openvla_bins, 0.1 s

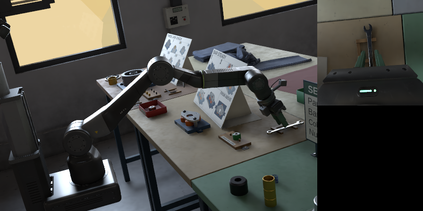R 500 69 1563, 57 73 38, 31 23 -92, 27. Base. Camera 697, -17 -93 -33

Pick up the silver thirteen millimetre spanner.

129 131 130 128 128 128 63 128 128 128
